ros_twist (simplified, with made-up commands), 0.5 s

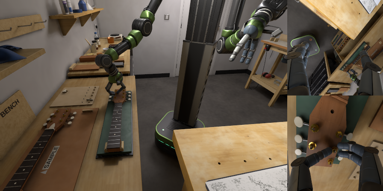R 622 -274 53, 13 -6 -99, 88 -45 15, 12, tips 0 -15 130, 12 14 130, -12 14 131. L 441 323 348, 27 -9 -96, 91 -31 29, 126, tips 0 75 145, 12 -74 147, -12 -74 147. Base. Camera 1137 335 557, -67 -49 -56, -58 81 -2

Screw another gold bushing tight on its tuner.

right_twist: {linear: {x: -0.014, y: -0.001, z: 0.000}, angular: {x: 0.01, y: -0.01, z: 2.16}}
right_gripper: {position: 0.012}
right_thumb: {thumb_x: 0.000, thumb_y: 0.000, thumb_z: 0.000}
right_index: {index_x: 0.000, index_y: 0.000, index_z: 0.000}
right_middle: {middle_x: 0.000, middle_y: 0.000, middle_z: 0.000}
left_twist: {linear: {x: 0.000, y: 0.001, z: 0.000}, angular: {x: 0.00, y: 0.00, z: 0.00}}
left_gripper: {position: 0.126}
left_thumb: {thumb_x: 0.000, thumb_y: 0.000, thumb_z: 0.000}
left_index: {index_x: 0.000, index_y: 0.000, index_z: 0.000}
left_middle: {middle_x: 0.000, middle_y: 0.000, middle_z: 0.000}
cmd_vel: {linear: {x: 0.000, y: 0.000}, angular: {z: 0.000}}
